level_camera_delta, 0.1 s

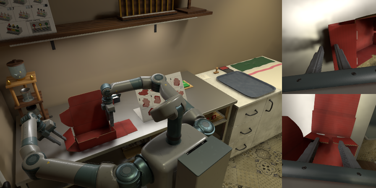R -240 923 1145, -1 100 0, 46 1 -89, 60. L -542 955 999, 45 86 23, 77 -51 39, 34. Base. Camera 1871, -1 52 85, 100 3 0

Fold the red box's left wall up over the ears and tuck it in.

R502521499500499499502 L532474516496501508529 B500500500
